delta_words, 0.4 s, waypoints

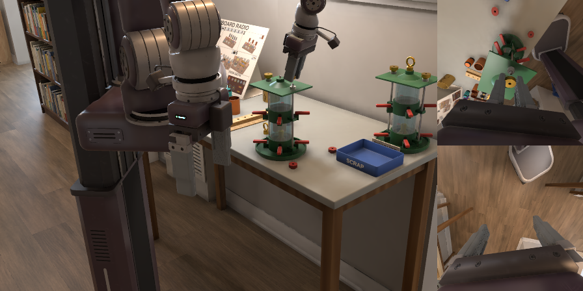R -42 356 678, 0 100 0, 50 0 87, 94. L 185 428 1378, -22 96 18, -63 0 -78, 23. Base. Camera 686, -2 42 91, 100 6 0

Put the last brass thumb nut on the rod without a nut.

R right 0 tipaway 0 L right 4 down 12 near 4 tipaway 0 close 10 B500500500
